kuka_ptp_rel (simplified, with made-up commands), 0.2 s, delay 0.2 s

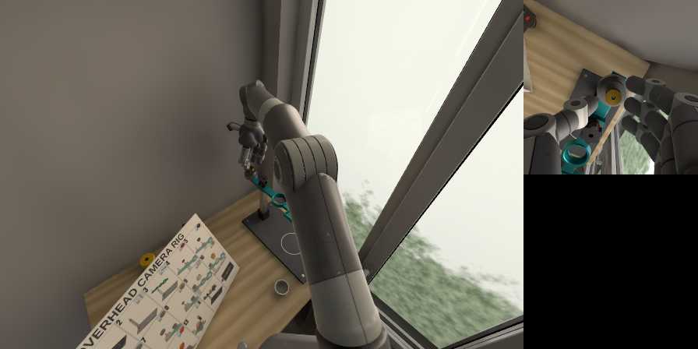R joints -21 45 -3 53 -22 94 11, 725 257 296, 4 9 -100, 93 -36 0, 34, tips 0 -29 176, 30 27 178, 0 28 178, -30 27 178. Torso joints 732. Base. Camera 24 162 830, 76 5 -65, 7 -100 0

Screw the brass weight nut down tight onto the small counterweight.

PTP_REL {A1 0.00, A2 0.00, A3 0.01, A4 0.05, A5 -0.01, A6 -0.08, A7 -0.11}
GRIP(34.0)
